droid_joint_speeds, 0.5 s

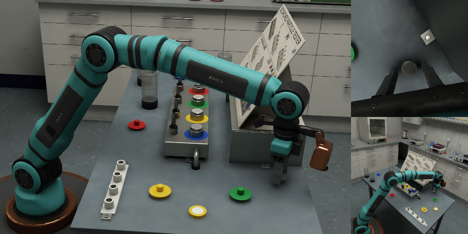R joints -10 28 72 0 80 1, 914 157 21, 0 0 -100, -16 99 0, 54. Base. Camera 1331 -956 753, -51 74 -44, 81 58 2

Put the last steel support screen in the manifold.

[0.00, 0.00, 0.00, 0.00, 0.00, 0.00, 0.83, 0.000, 0.000, 0.000]
